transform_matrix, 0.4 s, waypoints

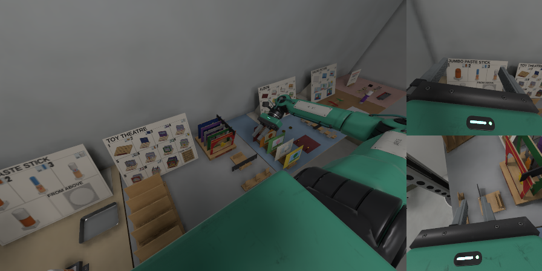R 407 -537 213, -9 74 -67, 96 -11 -25, 29. L 467 515 483, 95 -11 -29, -13 -99 -5, 110. Base. Head -30 46. Camera 122 -42 730, 60 -35 -72, -50 -86 0
right matrix: 0.255 0.963 -0.087 0.407 0.667 -0.110 0.737 -0.537 0.701 -0.246 -0.670 0.213; gripper: 0.029
left matrix: 0.282 -0.128 0.951 0.467 -0.087 -0.990 -0.108 0.515 0.955 -0.052 -0.290 0.483; gripper: 0.110
base: 0.000 0.000 0.000
head: -0.527 0.800

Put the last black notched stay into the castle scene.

right matrix: 0.203 0.965 -0.169 0.400 0.678 -0.014 0.735 -0.518 0.706 -0.263 -0.657 0.079
left matrix: 0.281 -0.128 0.951 0.468 -0.086 -0.990 -0.108 0.515 0.956 -0.051 -0.290 0.483
